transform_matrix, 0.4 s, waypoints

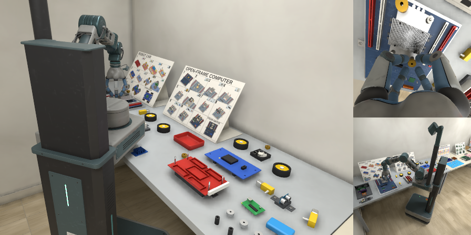R 525 255 80, 0 0 -100, -85 -52 0, 28, tips 0 -23 157, 24 0 157, 0 24 157, -24 0 157. Base. Camera -762 -521 558, 88 27 -39, 32 -95 5
matrix: 0.520 -0.854 0.000 0.525 -0.854 -0.520 0.003 0.255 -0.003 -0.002 -1.000 0.080; gripper: 0.028; thumb: 0.000 -0.023 0.157; index: 0.024 0.000 0.157; middle: 0.000 0.024 0.157; ring: -0.024 0.000 0.157
base: 0.000 0.000 0.000

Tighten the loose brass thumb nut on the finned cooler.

matrix: 0.977 -0.214 -0.002 0.524 -0.214 -0.977 0.003 0.255 -0.002 -0.002 -1.000 0.082; gripper: 0.030; thumb: 0.000 -0.024 0.157; index: 0.025 0.000 0.158; middle: 0.000 0.025 0.157
